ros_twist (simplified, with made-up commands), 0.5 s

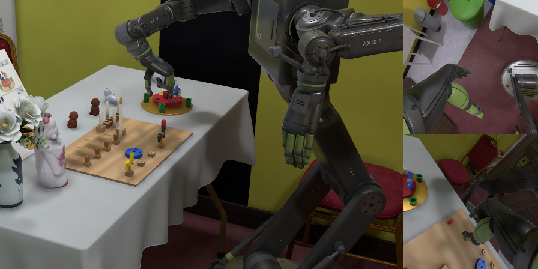R 332 -272 882, 2 -1 -100, -98 17 -2, 26, tips 15 18 124, 15 75 126, 7 44 74, -10 40 66, -22 39 59. L 141 430 1029, -47 -32 -83, -68 -47 56, 96, tips 15 12 123, 21 -106 124, 4 -106 125, -13 -107 122, -28 -104 102. Base. Camera 721 1685 1635, -24 -88 -41, -97 24 6

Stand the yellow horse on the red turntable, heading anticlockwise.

right_twist: {linear: {x: 0.079, y: 0.225, z: -0.037}, angular: {x: -0.01, y: 0.02, z: -0.50}}
right_gripper: {position: 0.026}
right_thumb: {thumb_x: 0.000, thumb_y: 0.000, thumb_z: 0.000}
right_index: {index_x: 0.000, index_y: 0.000, index_z: 0.000}
right_middle: {middle_x: 0.000, middle_y: 0.000, middle_z: 0.000}
right_ring: {ring_x: 0.000, ring_y: 0.000, ring_z: 0.000}
right_little: {little_x: 0.000, little_y: 0.000, little_z: 0.000}
left_twist: {linear: {x: 0.000, y: 0.001, z: 0.000}, angular: {x: 0.00, y: 0.00, z: 0.00}}
left_gripper: {position: 0.096}
left_thumb: {thumb_x: 0.000, thumb_y: 0.000, thumb_z: 0.000}
left_index: {index_x: 0.000, index_y: 0.000, index_z: 0.000}
left_middle: {middle_x: 0.000, middle_y: 0.000, middle_z: 0.000}
left_ring: {ring_x: 0.000, ring_y: 0.000, ring_z: 0.000}
left_little: {little_x: 0.000, little_y: 0.000, little_z: 0.000}
cmd_vel: {linear: {x: 0.000, y: 0.000}, angular: {z: 0.000}}
